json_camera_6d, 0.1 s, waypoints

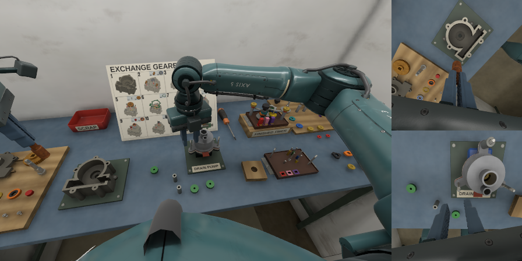R -17 29 474, 0 71 70, 92 -27 27, 26. L -378 20 340, 0 71 71, 55 59 -59, 5. Base. Head -9 45. Camera 1355, 0 -71 -70
{"right": {"position": [-0.017, 0.029, 0.474], "rotation": [-0.384, -0.647, 0.658, 0.923, -0.269, 0.273], "gripper": 0.026}, "left": {"position": [-0.378, 0.020, 0.340], "rotation": [0.835, -0.389, 0.388, 0.550, 0.591, -0.590], "gripper": 0.005}, "base": [0.000, 0.000, 0.000], "head": [-0.149, 0.780]}

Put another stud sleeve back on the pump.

{"right": {"position": [-0.040, 0.089, 0.441], "rotation": [-0.519, -0.595, 0.614, 0.855, -0.363, 0.372], "gripper": 0.026}, "left": {"position": [-0.378, 0.020, 0.340], "rotation": [0.836, -0.399, 0.376, 0.548, 0.589, -0.594], "gripper": 0.000}, "base": [0.000, 0.000, 0.000], "head": [-0.152, 0.780]}
